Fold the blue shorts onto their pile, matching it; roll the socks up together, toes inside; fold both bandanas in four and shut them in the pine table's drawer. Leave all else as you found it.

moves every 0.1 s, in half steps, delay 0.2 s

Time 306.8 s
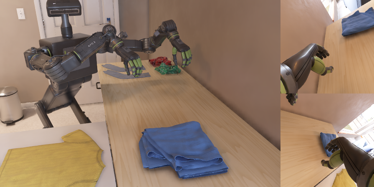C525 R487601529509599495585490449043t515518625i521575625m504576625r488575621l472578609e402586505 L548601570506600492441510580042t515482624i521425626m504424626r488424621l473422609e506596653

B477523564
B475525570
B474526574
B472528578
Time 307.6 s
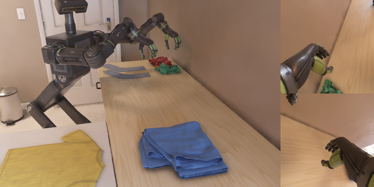C525 R506601605510599499598490486043t515518625i521575625m504576625r488576621l472578609e438586550 L546601667509599495415510551042t515482624i521425626m504424626r488424621l473422609e476596727

B472527578
B473527576
L496496499 B475525570
B477523565
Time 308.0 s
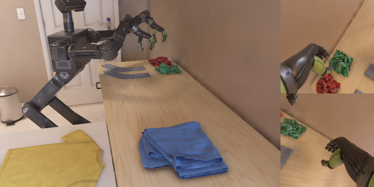C525 R503601653510599501599490510043t515518625i521575625m504576625r488575621l472578609e450586582 L527601722510599497405510529042t515482624i521425626m504424626r488424621l473422609e445596763

B479521559
B482519553
B485516544
B488513535
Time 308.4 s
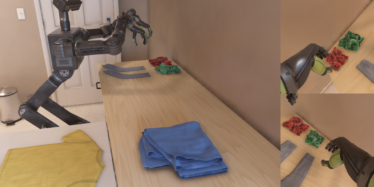C525 R492601690510599503595490530043t515518625i521575625m504576625r488575621l472578609e454586611 L502601763510599499401510510042t515482624i521425626m504424626r488424621l473422609e413596787

B491510525
B495506516
hold
hold
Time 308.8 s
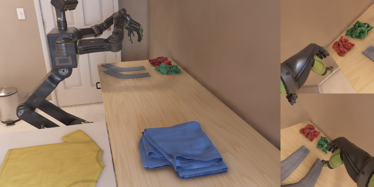C525 R483601710510599504591490540043t515518625i521575625m504576625r488575621l472578609e453586627 L484601783510599500401510499042t515482624i521425626m504424626r488424621l473422609e394596797

hold
hold
hold
hold
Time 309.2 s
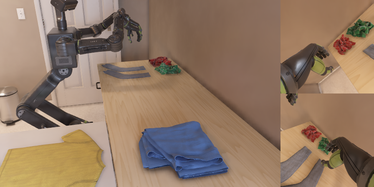C525 R482601711509599504591490541043t515518625i521575625m504576625r488575621l472578609e453586628 L483601784510599500401510498042t515482624i521425626m504424626r488424621l473422609e392596798

hold
hold
hold
L498498498
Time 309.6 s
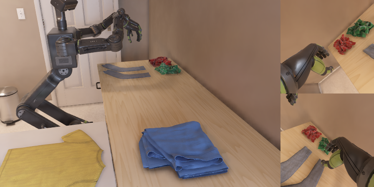C525 R482601712510599504591490541043t515518625i521575625m504576625r488575621l472578609e453586628 L483601785510599500401510498042t515482624i521425626m504424626r488424621l473422609e392596798

Re500498500 Le496498501
Re500494498 Le496494501
R498500498e501492496 Le493488503
Re501490496 L498500498e489484504
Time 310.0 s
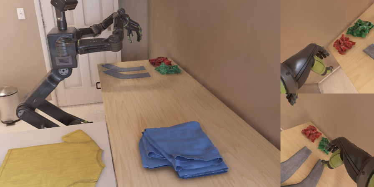C525 R482601712509599504591490541043t515518625i521575625m504576625r488575621l472578609e453586628 L483601785510599500401510498042t515482624i521425626m504424626r488424621l473422609e392596798

Re501488496 Le489482504
Re501484496 Le487478505
Re501488496 L496500497e489482504
Re500488498 L496498497e491482502
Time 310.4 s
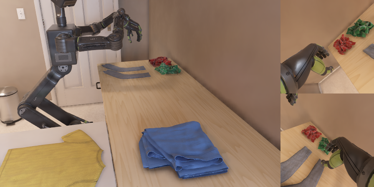C525 R482601712510599504591489541043t515518625i521575625m504576625r488575621l472578609e454584627 L483601785510599500401510498042t515482624i521425626m504424626r488424621l473422609e390592799

Re499486496 Le491480502
R498498498e499484496 Le491480502
Re498484498 Le491480502
R498496498e498488498 L496496497e494484501
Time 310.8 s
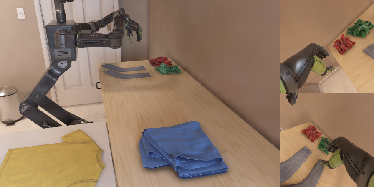C525 R482601712509599504591490541043t515518625i521575625m504576625r488575621l472578609e454581626 L483601785510599500401510498042t515482624i521425626m504424626r488424621l473422609e387588800

Le498490500
hold
hold
hold
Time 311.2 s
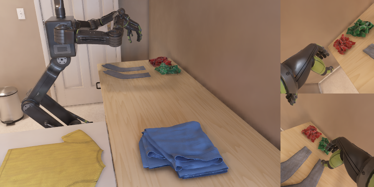C525 R482601712509599504591490541043t515518625i521575625m504576625r488575621l472578609e453578625 L483601785510599500401510498042t515482624i521425626m504424626r488424621l473422609e385585800

hold
hold
R511516488500502500500 L471508473500510500500
R523538480500506502500 L443520451500520502500
R526546475500506502500 L431526441502522502500
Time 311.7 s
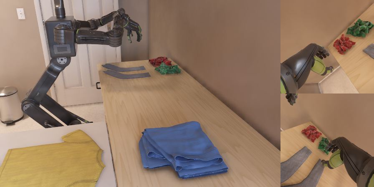C525 R482601712509599504591490541043t515518625i521575625m504576625r488575621l472578609e453578625 L483601785510599500401510498042t515482624i521425626m504424626r488424621l473422609e385585800

R523546476500506502500 L433526439502524502500
R525546477500506502500 L435530437500524502500
R525546477500508502500 L435532437499524504500
R525546479500508502500 L439534438499524504500
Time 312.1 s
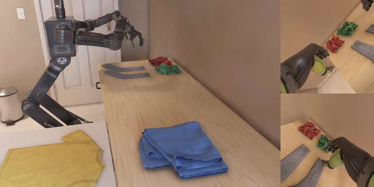C525 R487610708508600504592491537043t515518625i521575625m504576625r488575621l472578609e453583621 L470606774509600500401509513042t515482624i521425626m504424626r488424621l473422609e375586804

R523546478498506502500 L442534437499526504500
R523546480498506502500e496514491 L442536437500526502500
R523544480500506502500 L444538435500524502500
R520540482499506504500 L451538439501520504500
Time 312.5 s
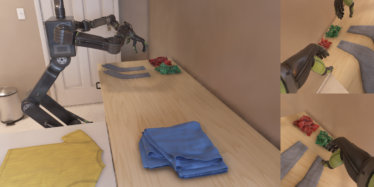C525 R492621703507600502594493533043t515518625i521575625m504576625r488575621l472578609e452589619 L457614761507600498405507531042t515482624i521425626m504424626r488424621l473422609e367587806

R516538483499506504500 L457536442501518504500
R515536487499504504500 L462534447501516504500
R515534487499504504500 L464536449503514505500
R513530486 L466536448504514503500
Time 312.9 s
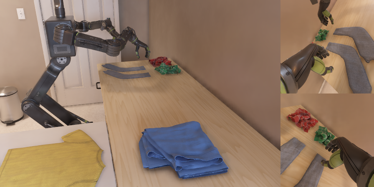C525 R497630700504600501596496529043t515518625i521575625m504576625r488575621l472578609e451592618 L446623748504600498411505546042t515482624i521425626m504424626r488424621l473422609e364588806

R513532486500504502500 L466536448502514502500
R513532486499504504500 L466536448501514504500
R513530488499504504500 L468538448503512505500
R513530488499504504500 L470540449504512503500
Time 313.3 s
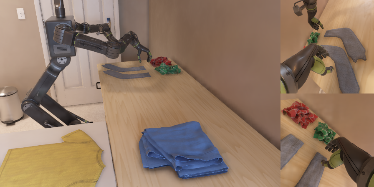C525 R500638697502600500597498526043t515518625i521575625m504576625r488575621l472578609e450595617 L439631737502600500416502555042t515482624i521425626m504424626r488424621l473422609e365592805

R512532490499504504500 L472542447502514502500e521528486
R510530490499504504500 L474542448502514502500
R510530490 L474542448504514503500
R510528490499502504500e497504504 L474544448503514505500
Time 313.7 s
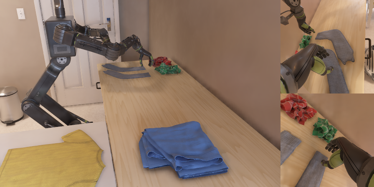C525 R503645695498600499597502523043t515518625i521575625m504576625r488575621l472578609e449598618 L433640727499600502422498563042t515482624i521425626m504424626r488424621l473422609e369599802

R508528491499504504500e499502506 L477542452501512504500
R505514495 L486524470
L492506488500502500500
R498496498
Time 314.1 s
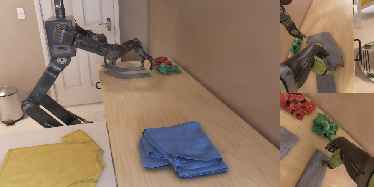C525 R505652694495600498598505521043t515518625i521575625m504576625r488576621l472578609e449599619 L428650716496600503429495570042t515482624i521425626m504424626r488424621l473422609e374607797

hold
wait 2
R498498500 L500498500
L502498500
hold
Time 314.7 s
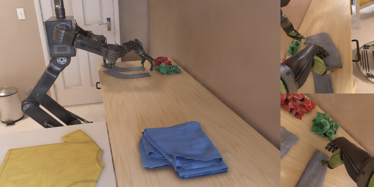C525 R506653693495600498598505521043t515518625i521575625m504576625r488575621l472578609e449599619 L427651715496600503429495571042t515482624i521425626m504424626r488424621l473422609e375608796

hold
R498496500
hold
R498504498 L496506499498500498500
R496516497502500498500 L494516499495500493500
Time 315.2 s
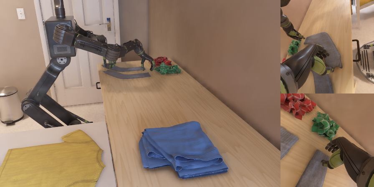C525 R505653694495600498598505521043t515518625i521575625m504576625r488575621l472578609e449599620 L427651715496600503429495570042t515482624i521425626m504424626r488424621l473422609e375608796

R496524497503500496500 L492524498492500490500
R496526497503498496500 L493526496492500490500
R496520497501498496500 L495522497493500492500
R498510498500500498500
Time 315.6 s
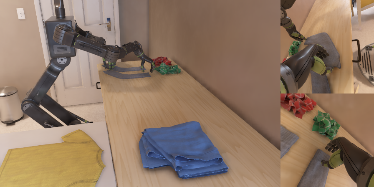C525 R505656694497600500598503521043t515518625i521575625m504576625r488575621l472578609e448601619 L427655715501600499429502571042t515482624i521425626m504424626r488424621l473422609e370608797

R498500500
hold
hold
R498498498 L498498498
R498502498 L498502498
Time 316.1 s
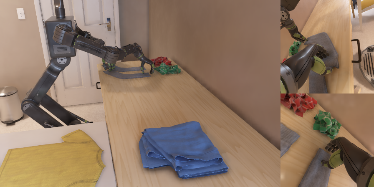C525 R505659694498600500598502521043t515518625i521575625m504576625r488575621l472578609e447603619 L427657715504600497429505571042t515482624i521425626m504424626r488424621l473422609e367609798

R498504498 L498504498
R498504498 L498504498
R498504498 L498504498
R498504498 L498504500
R498504500 L498504500
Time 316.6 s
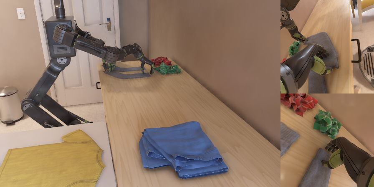C525 R505660694498600500598502521043t515518625i521575625m504576625r488575621l472578609e447603619 L427658715504600497429505571042t515482624i521425626m504424626r488424621l473422609e367609797

R498504500 L498504498
R498504498 L498506498
R498504498
R498504498 L498504500
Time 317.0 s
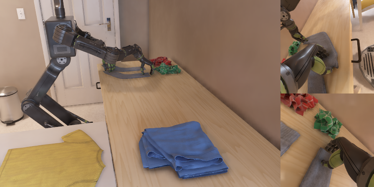C525 R505661694498600500598502521043t515518625i521575625m504576625r488575621l472578609e447604619 L427658715504600497429505571042t515482624i521425626m504425626r488424621l473422609e367610797

hold
R498506498t500501500 L498502500
Lm499500499
hold
Li500499500
hold
R496504497t500506500i500496500m500495500r500495500l501494500 L500502498t500495500i500505500m501504501r500505500l500504500
R495504497500500502500 L503502496504500503500
R493504496i500496500m500495500r500495500l500494500 L503502495503500505500i500505500m500504500r500505500l500504500
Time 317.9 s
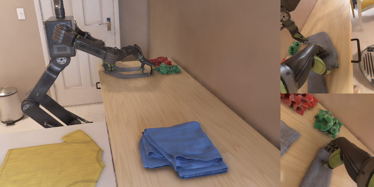C525 R505661694498600500598502521043t515517625i521575625m504575625r488575621l472578609e447604620 L427658715504600497429505571042t515482624i521425625m503425625r488424621l473422609e367610797

R493504494498502502500t501506500i500496500m500495500r500495500l500495500 L504502493t500495500i500506500m500505500r500505500l500504500
R491504494t500506500i500496500m500495500r500495500l500495500 L504502493502500502500t500496500i500505500m500505500r500505500l500504500
R491504496500500502500i500495500m500495500r500495500l500495500 L503502495t500496500i500505500m500504500r500505500l500504500
R491504496t500506500i500495500m500495500r500495500l500495500 L503504495t500495500i500505500m500504500r500505500l500505500
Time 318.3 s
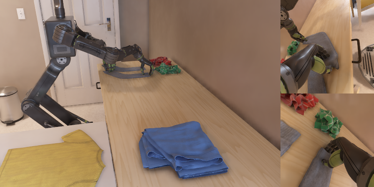C525 R504661694497600500598503521034t515522625i521572625m504569625r488569621l472571609e447604619 L428658714502600498429503571031t515477624i521431625m504430625r488430621l473427609e369611796

R491504494t500506500i500495500m500495500r500495500l500495500 L503504495t500495500i500505500m500504500r500505500l500505500
R491504494498500502500t500506500i500495500m500495500r500495500l500495500 L503504495t500495500i500505500m500504501r500505500l500505500
R491504496t500507499i500495500m500495500r500495500l500496500 L501504494t500495500i500505500m500504501r500505500l500506500
R491506496500500502500t500506499i500495500m500495500r500495500l500495500 L501504494t500495500i500505500m500504500r500505500l500506500
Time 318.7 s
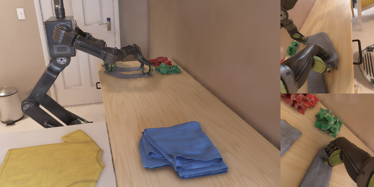C525 R503661693496600500598504521022t515528625i521567625m504563625r488563622l472564609e447604619 L429658713502600498429502571020t515471625i521437625m504436625r488437622l472433609e371612795

R491506496500500502500t500506500i500494500m500495500r500495500l500495500 L503504495504500503500t500495500i500505500m500505500r500505500l500506500
R491504496499500504500t500505500i500494500m500495500r500495500l500495500 L503504495t500495500i500505500m500504500r500505500l500506500
R491506496t500505500i500493500m500494500r500495500l500495500 L501504494t500495500i500505500m500504501r500505500l500506500
R491506496t500506500i500493500m500494500r500495500l500495500 L501504496t500494500i500505500m500504501r500505500l500506500
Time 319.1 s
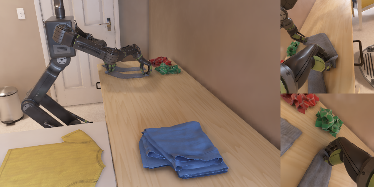C525 R502661693495600499598505521010t515534625i521562626m504557626r488557622l472558609e446604618 L430658712501600499429502571008t515466625i521443625m504442625r488443622l472440610e373613794

R493504496t500506499i500492499m500494499r500495500l500495500 Lt500494499i500505499m500504500r500505500l500506500
Rt500507499i500492498m500494499r500495500l501496500 Lt500492499i500506499m500505500r500505500l501505500
R496506497t500505499i500491498 Lt500496499i500503499m500505500
Rt500503499m501498499 Lt500494498m500501499
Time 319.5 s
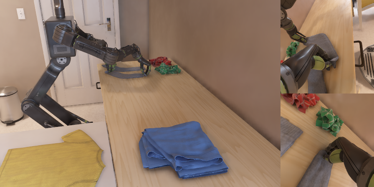C525 R501661693494600499598506521000t515538625i521556627m504552626r487550622l472552609e446605618 L431658711501600499429501571000t515463626i521448626m504448625r488449622l472448610e374613793

Rt500510497i499495498m501496498l500499500 Lt502480493i499510496m500504497
Rt502525491i498488495m501492496 Lt504467486i498517493m501507496
R496504497t504537482i497482491m501488494 Lt505459479i498522490m501510495
R496504497t505541478i498480490m501487493
